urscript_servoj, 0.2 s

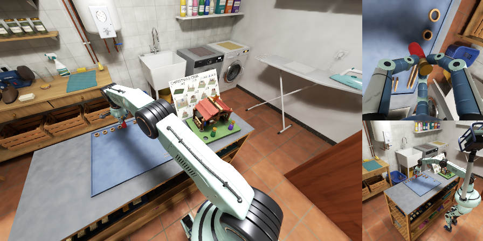R joints -19 58 41 -3 58 32, 712 246 113, 28 9 -95, 94 -22 26, 15, tips 0 -16 146, 14 8 146, -13 8 146. Torso joints 292. Base. Camera 41 171 684, 60 -33 -73, -48 -87 0
servoj([-0.3320, 1.0120, 0.7104, -0.0497, 1.0044, 0.5587])
rq_move(227)
set_thumb([0.000, -0.016, 0.146])
set_index([0.014, 0.008, 0.146])
set_middle([-0.013, 0.008, 0.146])
set_torso([0.292])
set_base([0.000, 0.000, 0.0000])

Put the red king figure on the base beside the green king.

servoj([-0.3322, 1.0100, 0.7043, -0.0497, 1.0140, 0.5585])
rq_move(253)
set_thumb([0.000, -0.008, 0.142])
set_index([0.003, 0.002, 0.140])
set_middle([-0.002, 0.001, 0.140])
set_base([0.000, 0.000, 0.0001])
